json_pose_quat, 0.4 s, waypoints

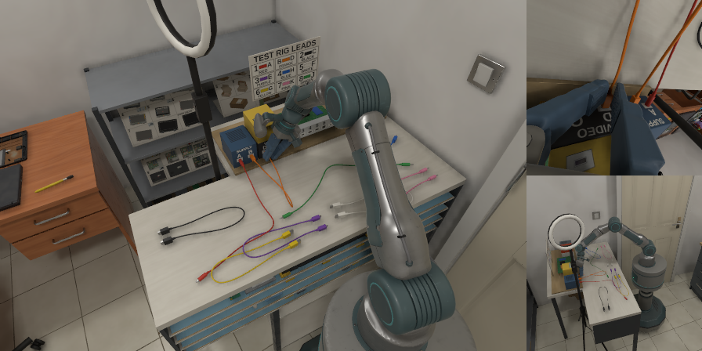R 684 -11 48, 14 43 -89, -1 90 43, 11. Base. Camera -100 351 873, 63 -27 -73, -45 -89 -6
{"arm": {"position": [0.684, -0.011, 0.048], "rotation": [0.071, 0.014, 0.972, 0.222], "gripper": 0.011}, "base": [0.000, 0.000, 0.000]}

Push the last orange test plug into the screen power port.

{"arm": {"position": [0.692, -0.012, 0.048], "rotation": [0.077, 0.014, 0.972, 0.221], "gripper": 0.006}}
